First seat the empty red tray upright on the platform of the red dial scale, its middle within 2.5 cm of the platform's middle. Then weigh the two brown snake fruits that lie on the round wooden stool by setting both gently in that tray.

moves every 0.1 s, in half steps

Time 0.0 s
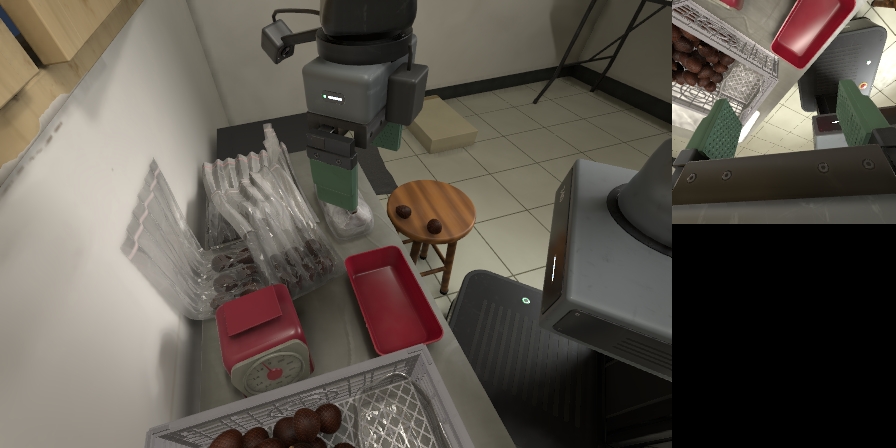C548 R504549312501600500550500587094e582467317

R500500500500500500460
R500510500500502500460
R498524501499504498460
R496548499498510494500
R494572500497518492460
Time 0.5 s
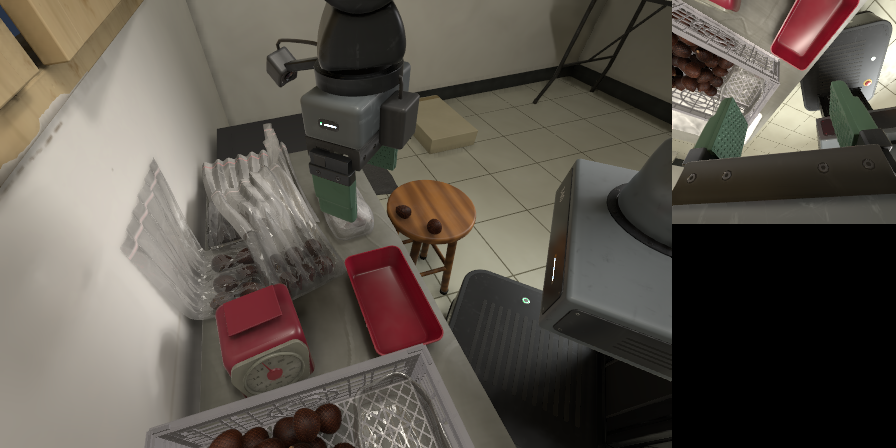C548 R503557311503600499555499584077e578469317

R492588501497526491460
R492592501495530487461
R492590501495532487500
R494586500495534487500
R496580499495532487500
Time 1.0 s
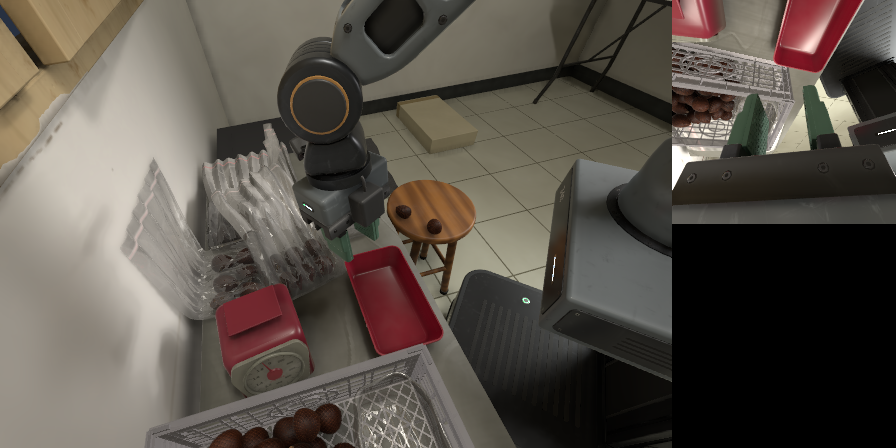C548 R501581312514599493576494565033e562478318

R496580501495532487500
R497582503495534487500
R498582505495532487500
R500586506495532487500
R502590510495532487500
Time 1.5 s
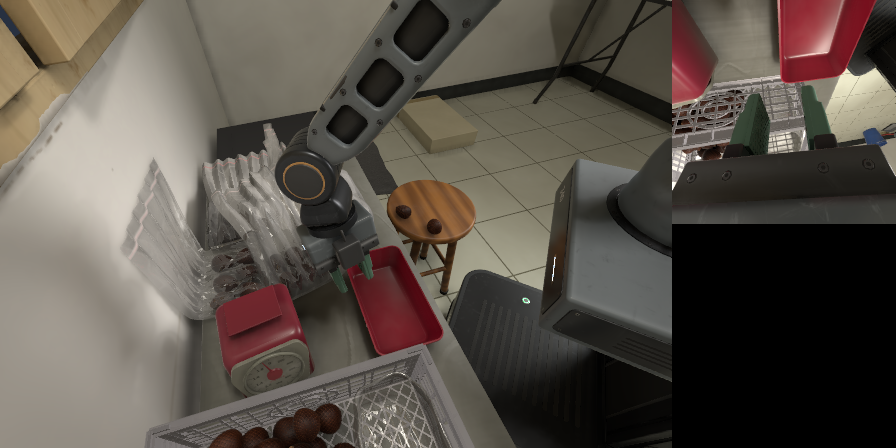C548 R501604313523596483591485539033e548493320

R504586511496526489500
R504576511497520492500
R505560509499514496500
R505546507499510496500
R504534505
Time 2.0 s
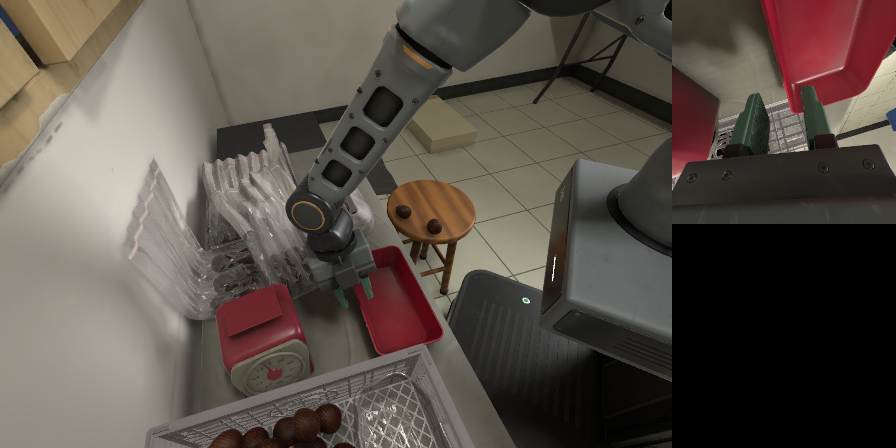C548 R502621315527593477594479526033e540506324

R506526504
R505516502
hold
R500500500
R500500500
R500500500500500500495
R502508499
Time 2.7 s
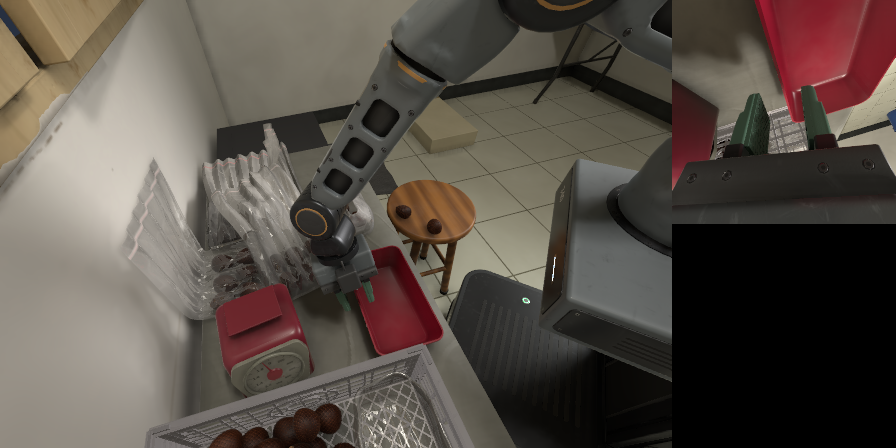C548 R502624315526594477594480526033e539509324

R504520501
R507536502
R510548503500500500495
R510548503
R509542501501500502495
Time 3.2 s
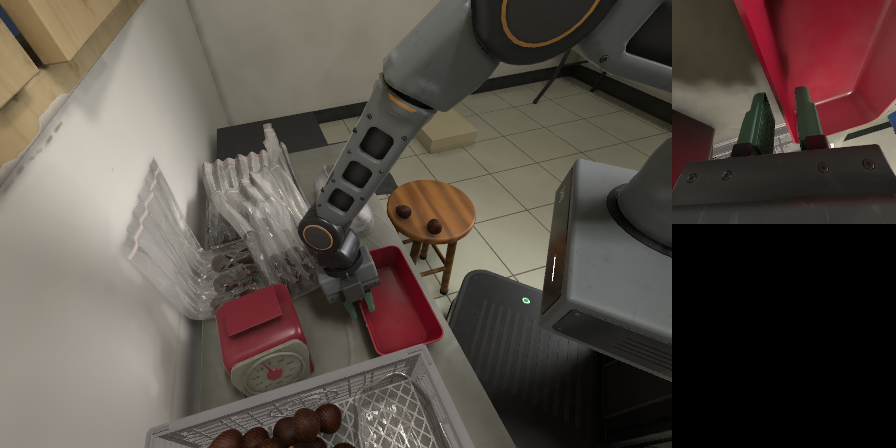C548 R504633316527593477594479526024e537515325

R507532502
R504522501500500500494
R503512501
hold
hold
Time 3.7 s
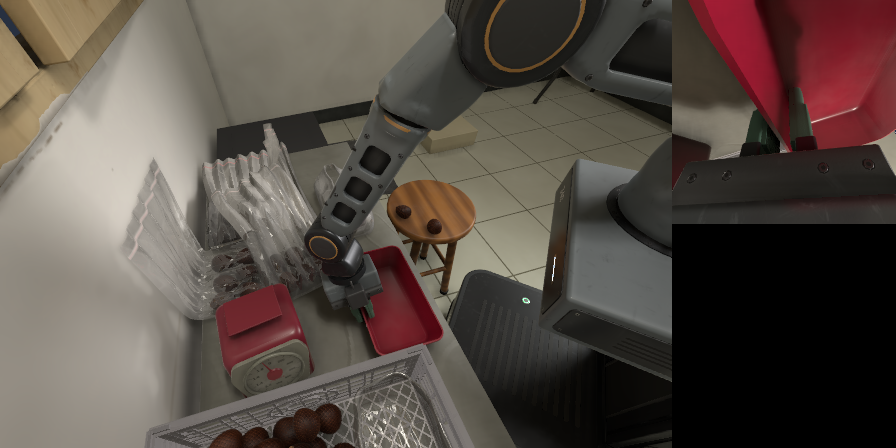C548 R506639316526594477595480526013e535519325

R500500500500500500496
hold
R500500500500500500497
hold
hold
hold
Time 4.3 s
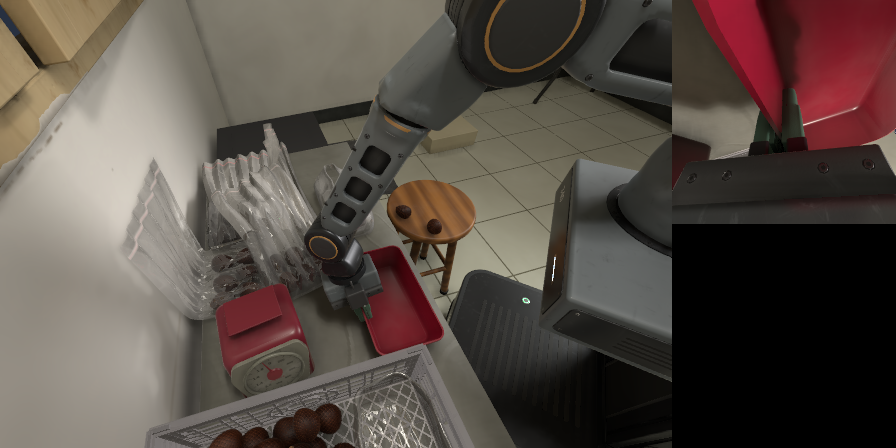C548 R506639316527594477594480526003e535519325

R498482501500500500497
R498462501
R500434500
R502412499500500500504
R500396500
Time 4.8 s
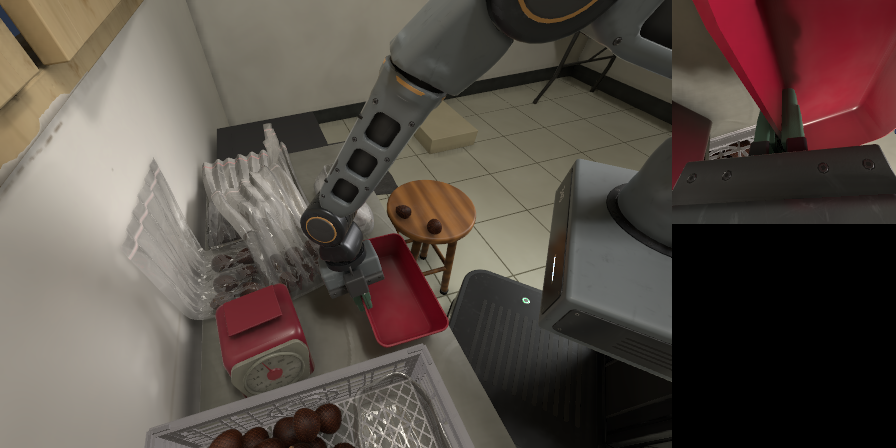C548 R505626316526594477595480525002e539508325

R500396500
R496410499500502500500
R491430499500506500500
R483452500499512498500
R475468501499522498500
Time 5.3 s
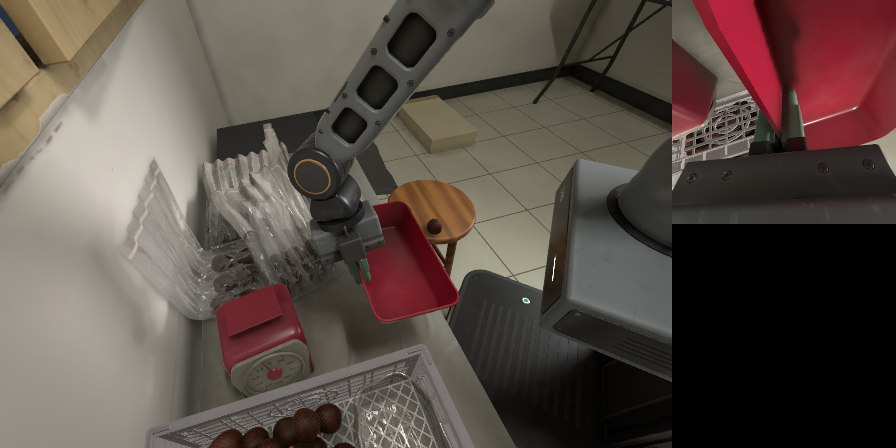C548 R504604316525594476596480521002e547494324

R464478500500530500500
R457482499500536500500
R457488499500538500500
R460492500500538500500
R462492501500538500500
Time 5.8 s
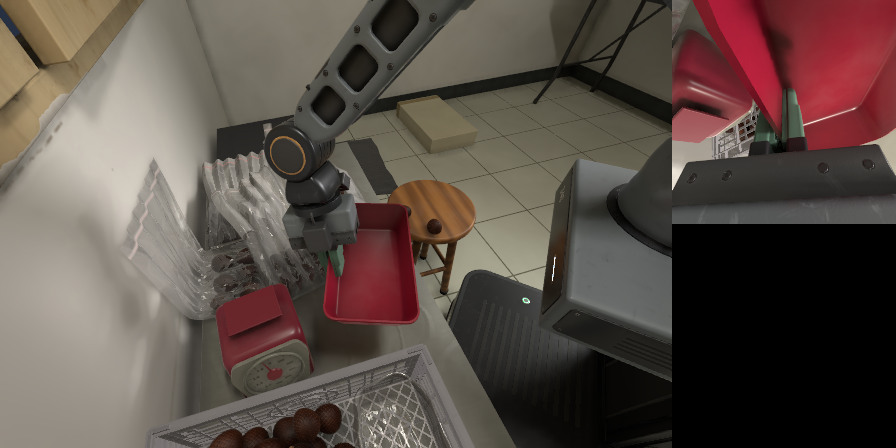C548 R493600316516594469597480489002e547495326

R462494501500538500500
R464496500498538501500
R464496500501538502500
R464496500501538502500
R464498500500538500500
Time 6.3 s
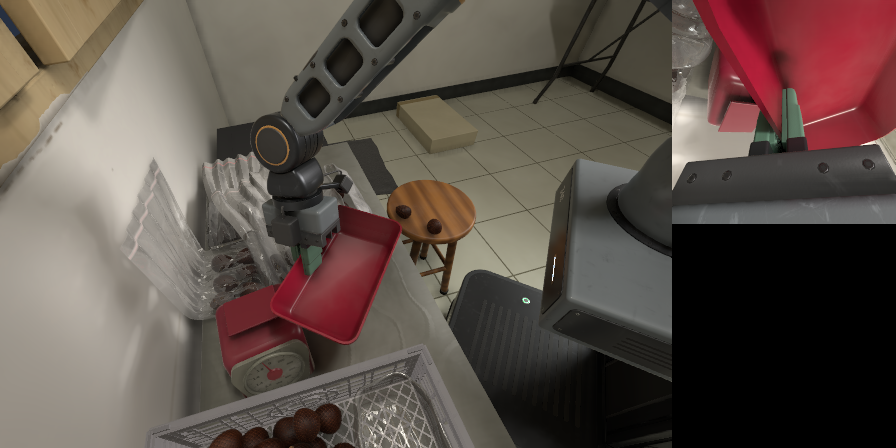C548 R483599316504594466587480456002e545497327

R462500501500538500500
R462498501500538500500
R464500500498538501500
R462500501498538501500
R461500504501536502500
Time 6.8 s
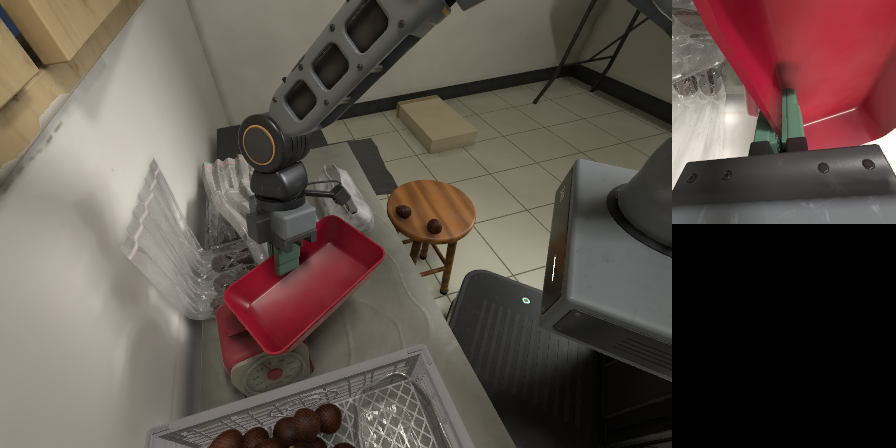C548 R473599316492594466566480428002e544500327

R460500502500534500500
R456504501500534500500
R449506501500534500500
R444510504500526500500
R443512502501518502500
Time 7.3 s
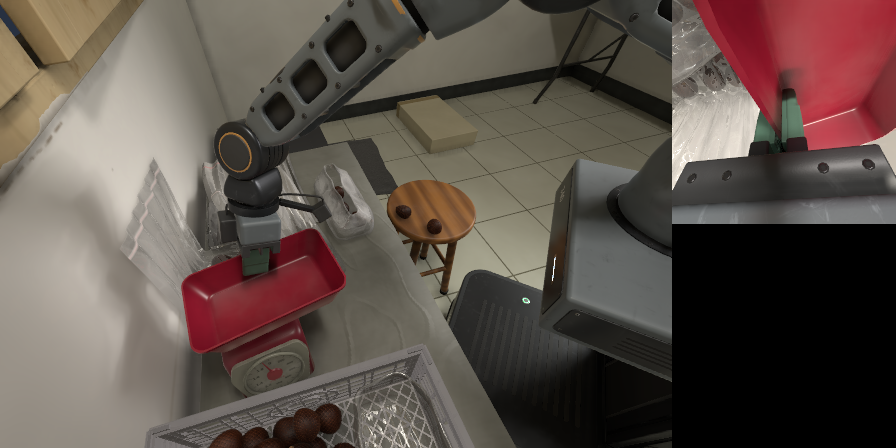C548 R460600317482594470541480411002e540508326

R454514502
R470510500
R485506501
hold
R500498500
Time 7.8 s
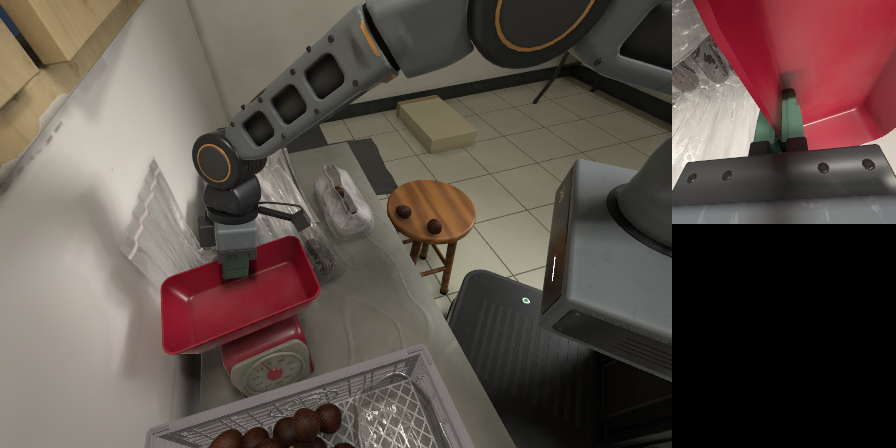C548 R453603317480594472538481410002e537515326

hold
R500500500
R502508499497500499500
R501516497497498497500
R499518498
R500516500
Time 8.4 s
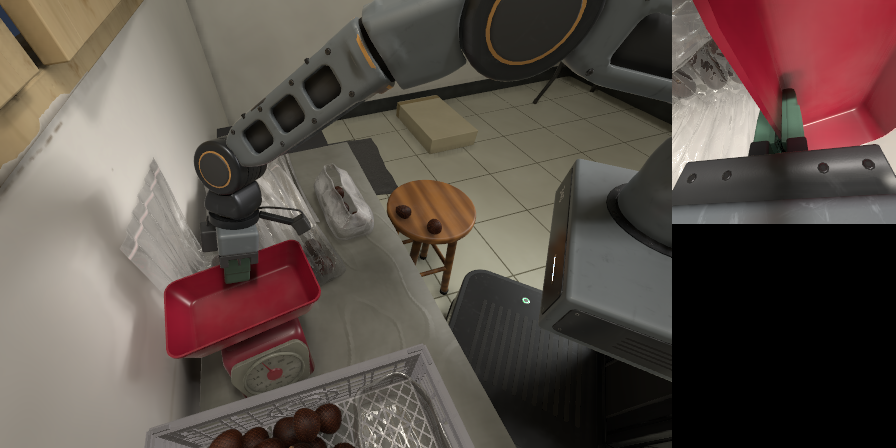C548 R453606316482594470539479410002e536518326

R500512500
R500510500500500500531
R500506500
hold
hold
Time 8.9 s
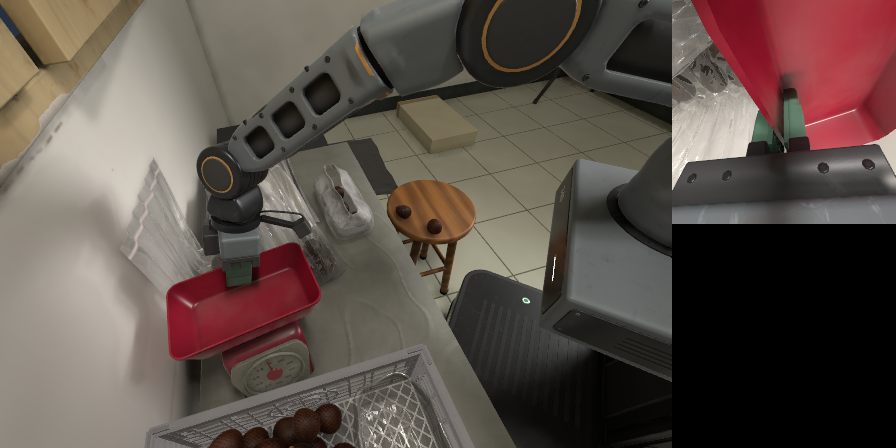C548 R453607317482594470539479410009e535519326

hold
hold
hold
hold
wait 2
R499484503
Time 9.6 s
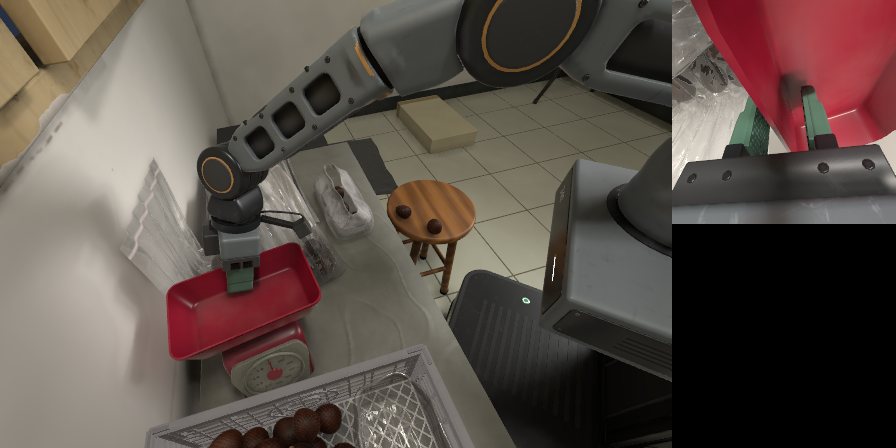C548 R453607317482594470539479410033e535519326

R498466505
R497454510
R497454510500500500527
R500454511502498499500
R504454516502494499500
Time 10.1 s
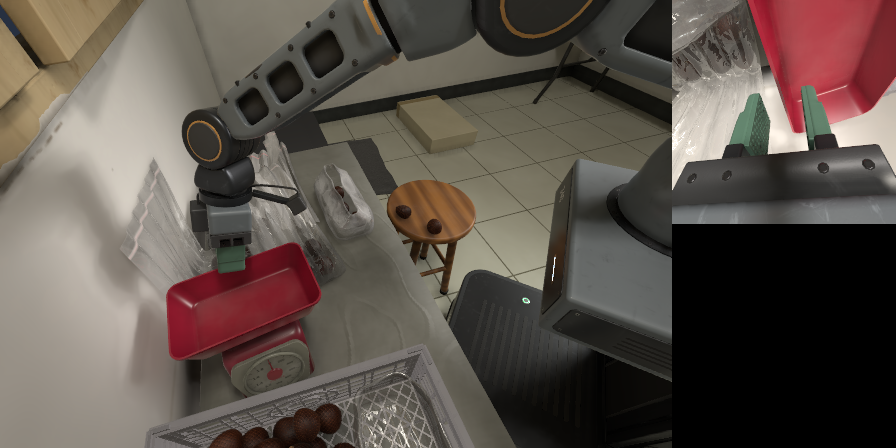C548 R452595319482594471540480411033e537513327

R519460529503490501500
R536468546503486501500
R556484560505480502500
R570502570507476502500
R580512573507472502500
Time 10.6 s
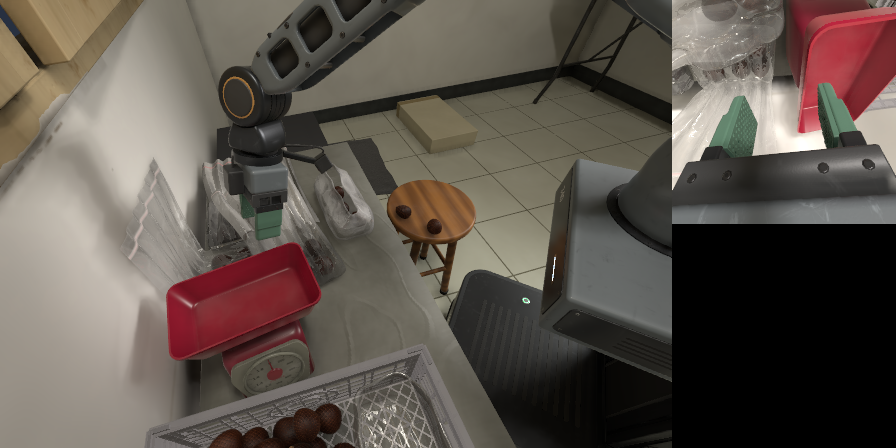C548 R466591334485595472555484418060e544502332

R581514575508468504500
R581514575510466503500
R580514573510466503500
R577514572510464503500
R574512569511464502500
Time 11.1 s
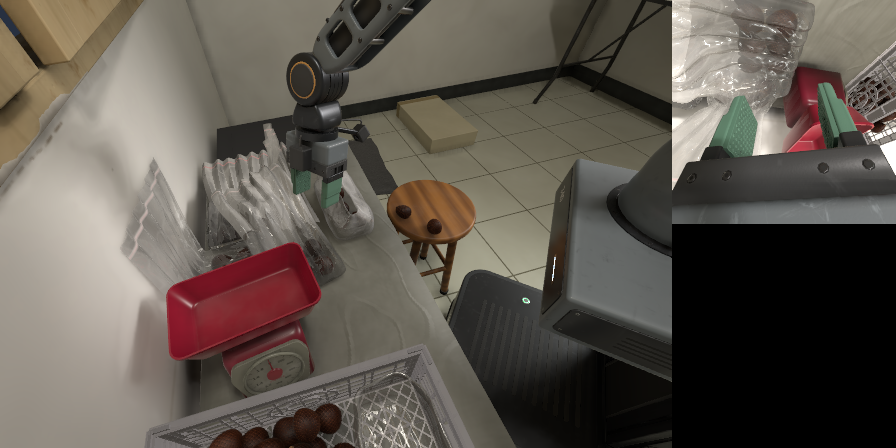C548 R487594353490596476579493439060e552493341

R572512567511464502500
R569512566509464501500
R568512564509466501500
R568514564510466503500
R568512564510464503500
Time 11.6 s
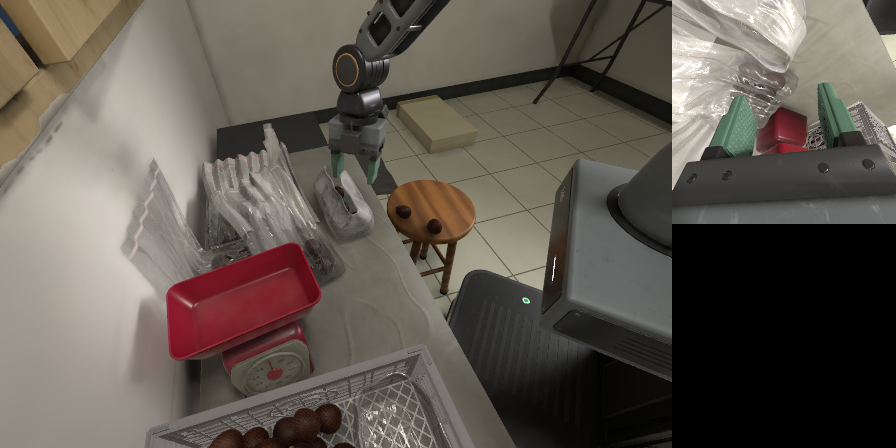C548 R505598371494598481594499467060e559489349

R566512565510464503500
R566512563510464503500
R568514563510464503500
R568518564510466503500
R568526564510466503500
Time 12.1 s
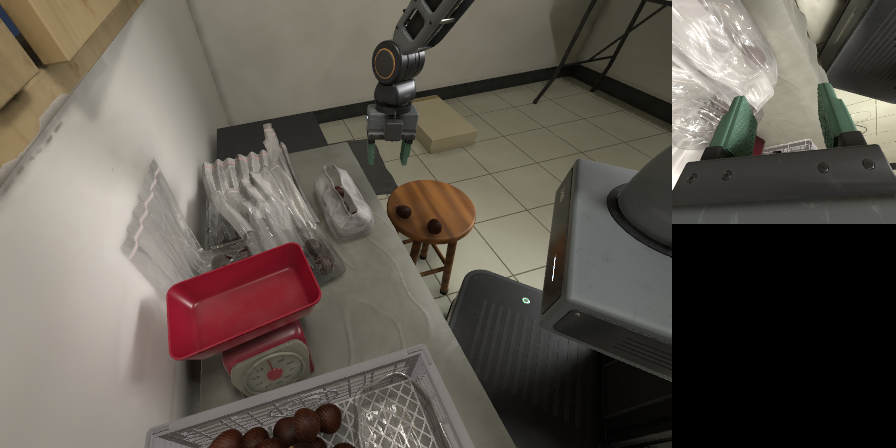C548 R524602388496599488600504500060e566488357

R566536563510464503500
R563546560511464502500
R559560557511466502500
R553572551510466503500
R538576539508470504500
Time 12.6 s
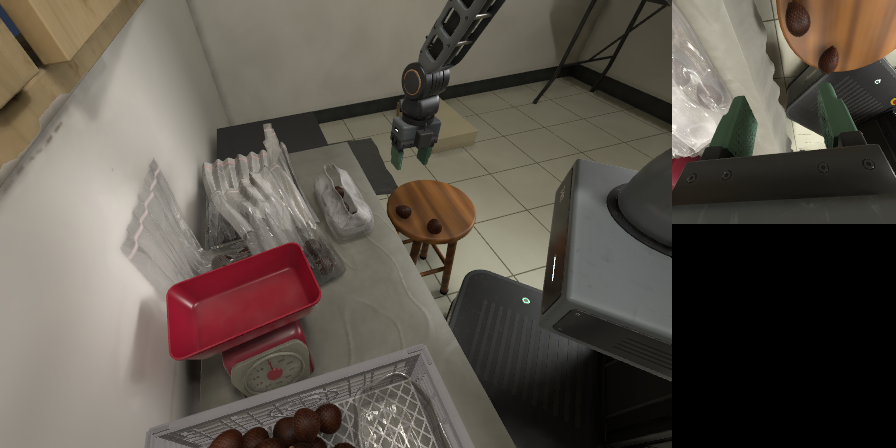C548 R539618404495600495594506532060e570495369

R524574525507476502500
R514562514506482500500
R509550507504486501500
R504548505503488503500
R501554504503488503500
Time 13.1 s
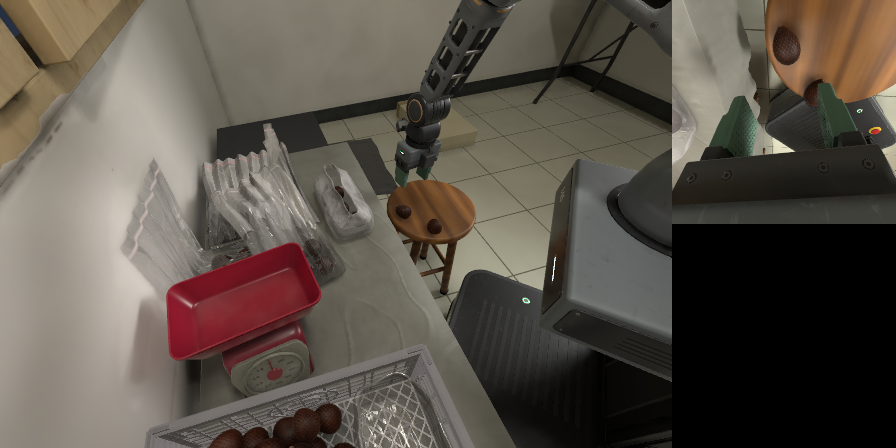C548 R542634407494600498588506547060e569507377

R501566504504486501500
R501572504504486501500
R499564503504488501500
R498548501503492501500
R498536501503494501500
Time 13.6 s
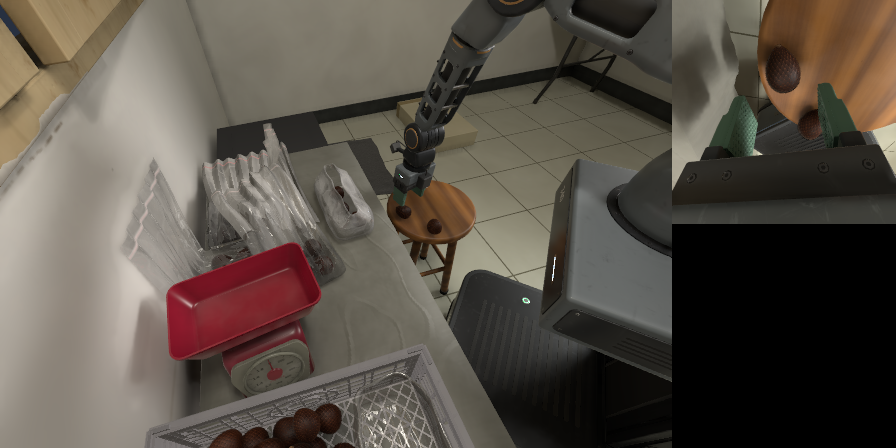C548 R542650407493600500583505556060e566521381

R498526501
R498512501500500500500
hold
hold
hold
R499512498500500500497
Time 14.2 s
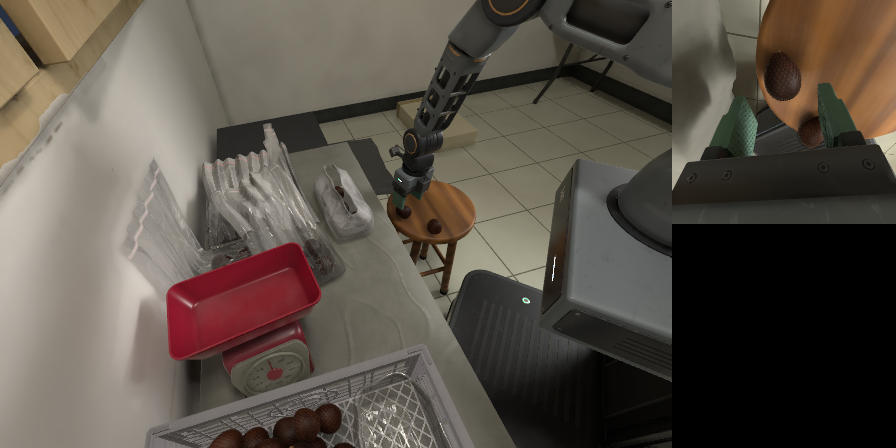C548 R542652408493600501582505556060e565524381

R497526499
R496538501
R494546502
R496544499
R497536499500500500497
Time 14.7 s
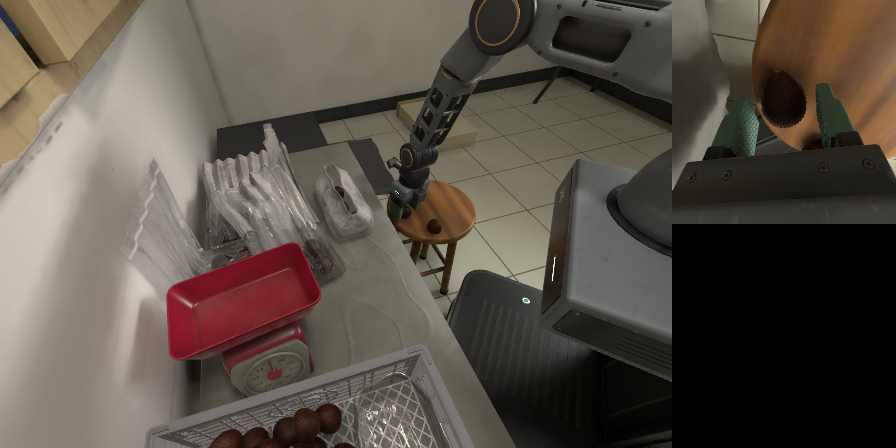C548 R541663407493600500582505556054e564534382

R498524501
R498516501501500502497
R500508500
R500502500500500500497
hold
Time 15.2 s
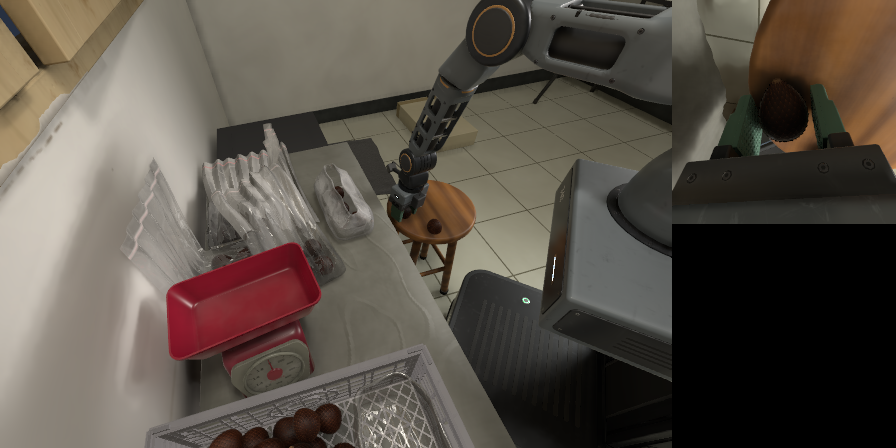C548 R541666408493600500582506556048e564538382

R500500500500500500497
hold
R500500500500500500497
hold
R500500500500500500497
